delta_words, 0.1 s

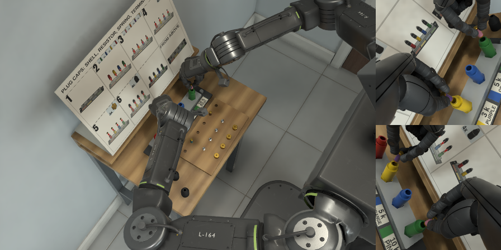R -11 1085 598, 0 100 0, -100 0 6, 1, tips 13 33 105, 20 45 106, 6 47 106, -8 35 53, -18 33 48. L -79 1085 498, 0 100 0, 44 0 -90, 1, tips 13 -31 104, 20 -46 106, 5 -43 105, -8 -35 53, -18 -33 48. Base. Camera 1189, -2 92 39, 100 2 0

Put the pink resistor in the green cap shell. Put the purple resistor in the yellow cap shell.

R left 1 down 6 near 1 close 1t501505499i499496499m500498499r500500500l500500500 L left 1 down 6 near 1 close 1t501498499i499502499m500499500r500500500l500500500 B500500500
